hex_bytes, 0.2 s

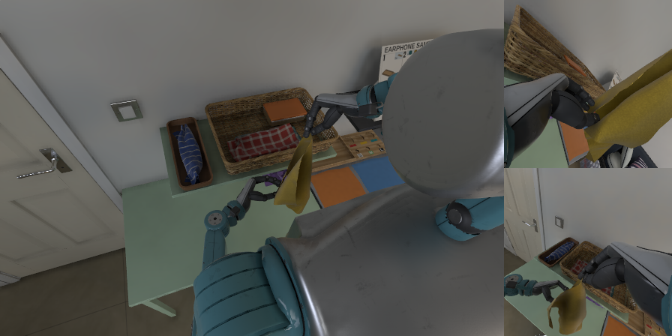R 165 433 415, -36 91 -19, -46 0 89, 0, tips 13 48 123, 22 48 125, 5 51 126. L 123 682 410, 99 0 10, 10 0 -99, 18, tips 16 -31 125, 21 -63 126, 4 -63 126. Base. Camera 1095, 5 81 58, 100 -6 0

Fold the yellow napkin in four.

800800800800800800FFF80080080080080080080080080080180280A8498037FEE028017ED80080080D80180080E800800800800
